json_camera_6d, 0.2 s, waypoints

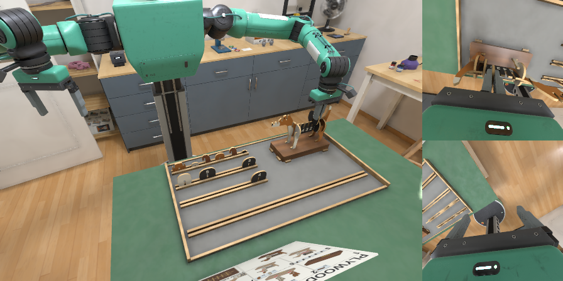R -416 -83 586, 3 77 64, -100 -2 8, 110. L 446 -102 877, 3 76 64, -94 24 -23, 5. Base. Camera 687, -3 -77 -64
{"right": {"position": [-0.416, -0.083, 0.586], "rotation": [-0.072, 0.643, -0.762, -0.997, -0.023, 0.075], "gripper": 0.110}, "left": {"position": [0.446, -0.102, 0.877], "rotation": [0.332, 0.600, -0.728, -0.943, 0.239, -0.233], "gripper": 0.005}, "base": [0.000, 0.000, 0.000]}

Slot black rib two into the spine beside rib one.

{"right": {"position": [-0.416, -0.083, 0.586], "rotation": [-0.072, 0.643, -0.762, -0.997, -0.022, 0.076], "gripper": 0.110}, "left": {"position": [0.446, -0.098, 0.880], "rotation": [0.332, 0.599, -0.729, -0.943, 0.239, -0.232], "gripper": 0.000}, "base": [0.000, 0.000, 0.000]}
